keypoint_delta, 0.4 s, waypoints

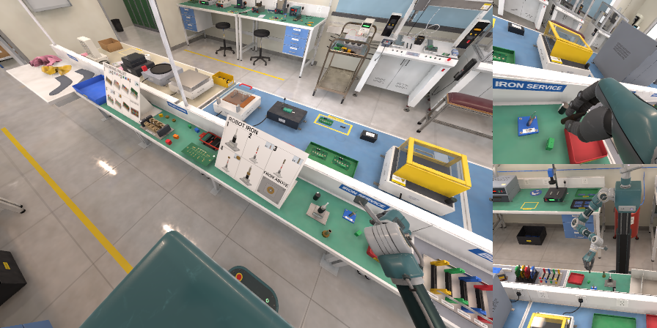R 462 593 187, 16 96 23, 91 -24 35, 2, tips 15 37 125, 23 56 125, 6 53 125, -10 41 59, -22 41 54. Base. Camera 756, 0 80 60, 100 0 0

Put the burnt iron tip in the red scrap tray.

R572542426533481542525480530t500506498i499497499m500498499r500499500l500500500 B500500500
